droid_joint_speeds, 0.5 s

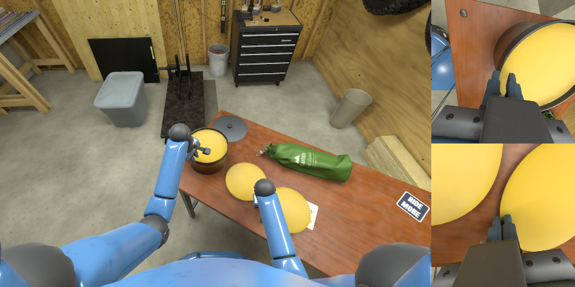R joints -7 -11 102 -13 -94 8, 364 -229 15, -1 -23 -97, -3 -97 23, 7. L joints -12 16 97 4 -101 72, 551 100 153, 18 -11 -98, 83 -51 21, 15. Torso joints 732. Base. Head 0 54. Camera 103 1 875, 59 0 -81, 0 -100 0

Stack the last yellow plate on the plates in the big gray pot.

[-0.24, 0.04, -0.05, -0.31, -0.13, 0.21, 1.00, 0.00, 0.00, 0.00, 0.00, 0.00, 0.00, 0.84, 0.000, 0.000, 0.000, 0.000, 0.00, 0.00]
